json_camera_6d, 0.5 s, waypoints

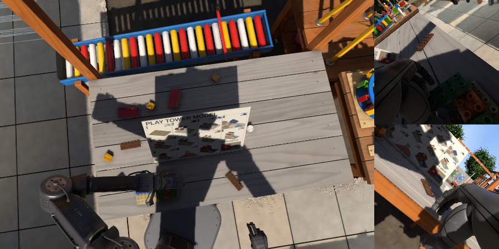R 276 465 1074, -8 -26 96, -14 -95 -27, 42, tips 13 12 105, 19 67 106, 5 67 105, -8 34 55, -18 33 50. L -62 275 1092, 2 32 95, -99 13 -3, 27, tips 13 -12 91, 13 -67 92, 5 -36 62, -8 -34 55, -18 -33 49. Base. Camera 1933, 1 -17 -98
{"right": {"position": [0.276, 0.465, 1.074], "rotation": [-0.987, 0.156, -0.044, -0.139, -0.952, -0.272], "gripper": 0.042, "thumb": [0.013, 0.012, 0.105], "index": [0.019, 0.067, 0.106], "middle": [0.005, 0.067, 0.105], "ring": [-0.008, 0.034, 0.055], "little": [-0.018, 0.033, 0.050]}, "left": {"position": [-0.062, 0.275, 1.092], "rotation": [0.133, 0.940, -0.315, -0.991, 0.132, -0.026], "gripper": 0.027, "thumb": [0.013, -0.012, 0.091], "index": [0.013, -0.067, 0.092], "middle": [0.005, -0.036, 0.062], "ring": [-0.008, -0.034, 0.055], "little": [-0.018, -0.033, 0.049]}, "base": [0.000, 0.000, 0.000]}

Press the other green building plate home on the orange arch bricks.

{"right": {"position": [0.276, 0.466, 1.074], "rotation": [-0.987, 0.156, -0.043, -0.139, -0.952, -0.273], "gripper": 0.042, "thumb": [0.013, 0.012, 0.105], "index": [0.020, 0.068, 0.105], "middle": [0.006, 0.067, 0.105], "ring": [-0.008, 0.034, 0.055], "little": [-0.018, 0.033, 0.050]}, "left": {"position": [-0.063, 0.267, 1.062], "rotation": [0.133, 0.940, -0.315, -0.988, 0.149, 0.026], "gripper": 0.027, "thumb": [0.013, -0.012, 0.091], "index": [0.013, -0.066, 0.091], "middle": [0.005, -0.036, 0.062], "ring": [-0.009, -0.033, 0.055], "little": [-0.018, -0.033, 0.050]}, "base": [0.000, 0.000, 0.000]}
